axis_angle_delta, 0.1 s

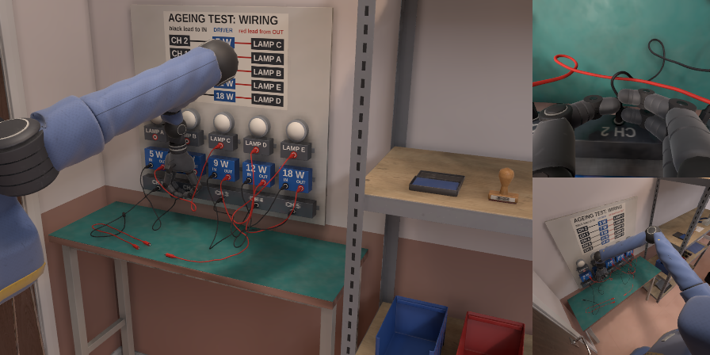R 880 -84 107, 11 0 -99, 0 100 0, 0, tips 0 -13 158, 15 5 158, -15 11 160. Base. Camera -706 -1167 817, 86 41 -32, 43 -90 0

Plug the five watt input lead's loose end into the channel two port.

position: 0.5 0.0 0.1; rotation: 0.22 -0.35 -0.91 0.1; gripper: 0.1; thumb: 0.0 0.9 -0.5; index: 0.0 -0.4 -0.2; middle: 0.0 -1.0 -0.4
base: 0.0 0.0 0.0
